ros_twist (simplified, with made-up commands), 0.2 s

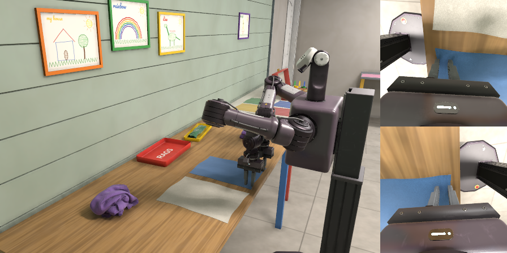R 288 -94 793, 0 0 -100, -100 0 0, 21. L 282 86 794, 0 0 -100, 100 0 0, 21. Base. Camera -147 1338 1486, 49 -82 -31, -86 -52 0

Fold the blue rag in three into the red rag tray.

right_twist: {linear: {x: 0.001, y: -0.004, z: 0.005}, angular: {x: -0.01, y: 0.00, z: 0.00}}
right_gripper: {position: 0.018}
left_twist: {linear: {x: 0.000, y: 0.000, z: 0.000}, angular: {x: 0.00, y: 0.00, z: 0.00}}
left_gripper: {position: 0.018}
cmd_vel: {linear: {x: 0.000, y: 0.000}, angular: {z: 0.00}}
